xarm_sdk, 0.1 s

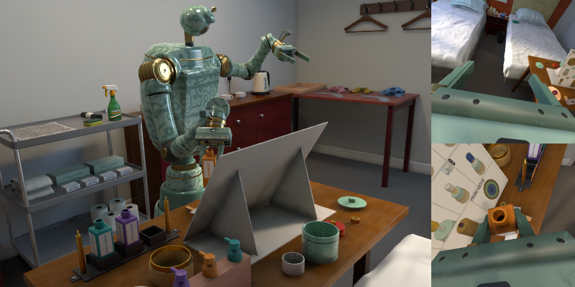R 442 -453 162, 23 -68 -70, -95 -31 0, 43. L 458 350 430, 88 -26 -40, -28 -96 0, 110. Base. Camera 1044 -1397 534, -50 82 -27, 86 51 -4
right.set_servo_cartesian([441.8, -453.5, 162.4, -179.7, -45.9, -72.1])
right.set_gripper_position(332)
left.set_servo_cartesian([457.7, 349.8, 429.9, -179.4, -66.2, -16.9])
left.set_gripper_position(850)
base.move(0.0, 0.0, 0.0)

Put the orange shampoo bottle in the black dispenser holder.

right.set_servo_cartesian([418.9, -503.1, 162.7, -180.5, -46.1, -77.5])
right.set_gripper_position(287)
left.set_servo_cartesian([457.7, 350.0, 429.8, -179.3, -66.2, -16.9])
base.move(0.0, -0.1, 0.0)
